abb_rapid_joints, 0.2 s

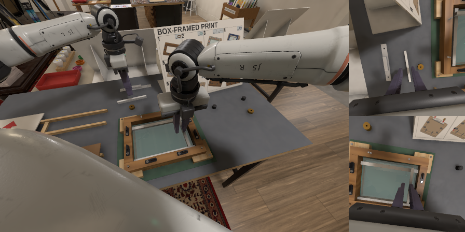R joints 107 -9 -104 84 -74 73 48, 383 129 43, 6 5 -100, 66 -75 0, 16. L joints 94 68 -88 93 -88 95 -20, 460 413 60, 0 0 -100, -72 -70 0, 30. Torso joints 307. Base. Camera 139 34 422, 58 28 -77, 44 -90 0
T_ROB_R: MoveAbsJ [107.2,-8.7,-103.9,84.3,-74.2,73.3,48.3], vmax, fine, tool0;
T_ROB_R: g_MoveTo 16.1;
T_ROB_L: MoveAbsJ [93.5,68.4,-87.9,93.5,-88.2,95.4,-20.5], vmax, fine, tool0;
T_ROB_L: g_MoveTo 30.0;
Set_torso [307.3];
Set_base [0.0,0.0,0.0];

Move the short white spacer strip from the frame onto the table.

T_ROB_R: MoveAbsJ [107.4,-7.6,-103.7,84.4,-74.0,73.6,47.5], vmax, fine, tool0;
Set_base [0.0,-0.1,0.0];
